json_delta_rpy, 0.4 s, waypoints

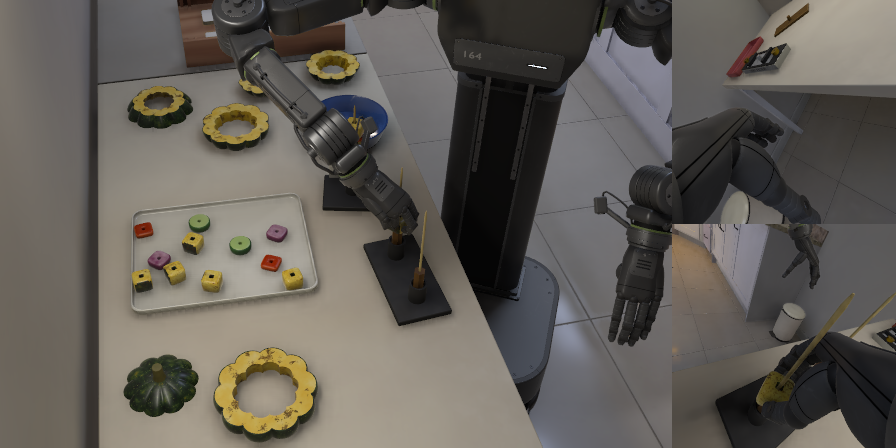R 420 -114 899, -26 12 -96, 40 92 0, 28, tips 13 18 105, 20 58 106, 5 58 105, -9 36 47, -18 35 43. L 502 260 886, 0 0 -100, -100 0 0, 81, tips 13 10 103, 18 -89 104, 3 -90 105, -11 -90 102, -24 -88 86. Base. Camera 1397 91 1850, -68 -22 -70, -31 95 0

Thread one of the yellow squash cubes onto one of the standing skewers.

{"right": {"position": {"x": 5.9, "y": -7.0, "z": 11.8}, "rotation": {"roll": -0.1, "pitch": 0.1, "yaw": 0.0}, "grip": 0.57, "thumb": {"thumb_x": -0.5, "thumb_y": -9.2, "thumb_z": 0.0}, "index": {"index_x": 0.0, "index_y": 10.7, "index_z": 0.0}, "middle": {"middle_x": 0.0, "middle_y": 10.7, "middle_z": 0.0}, "ring": {"ring_x": 0.0, "ring_y": -2.0, "ring_z": 2.5}, "little": {"little_x": 0.0, "little_y": -0.5, "little_z": 2.5}}, "left": {"position": {"x": 0.1, "y": -0.3, "z": 0.0}}, "base": {"forward": 0.0, "left": 0.1, "turn_left": 0.0}}
